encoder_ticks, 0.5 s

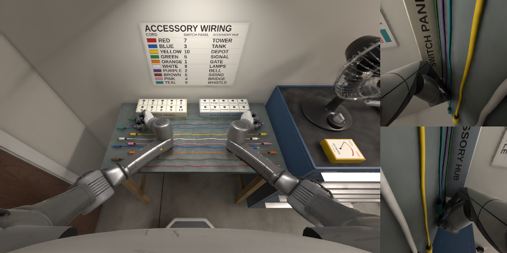R joints 19 24 -42 77 -39 -74 28, 642 -359 13, 11 -86 -49, 99 12 1, 0, tips 17 39 134, 19 61 136, 7 47 73, -11 44 64. L joints 24 16 -47 71 -38 -86 31, 634 286 12, 0 87 -50, -100 0 0, 0, tips 16 -38 135, 17 -60 136, 7 -47 72, -11 -45 64. Torso joints 854. Base. Head 0 54. Camera 125 0 703, 58 0 -81, 0 -100 0
2262,2319,1574,2919,1607,1207,2363,0,17,39,134,19,61,136,7,47,73,-11,44,64,2320,2230,1517,2858,1614,1069,2406,0,16,-38,135,17,-60,136,7,-47,72,-11,-45,64,854,0,0,2048,2049,2666

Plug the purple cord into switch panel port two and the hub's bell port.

2266,2300,1594,2973,1639,1163,2363,0,18,56,128,21,43,129,7,47,68,-11,46,60,2303,2251,1567,2952,1641,1053,2389,0,19,-59,128,21,-42,129,7,-48,68,-11,-46,61,854,0,0,2048,2051,2666
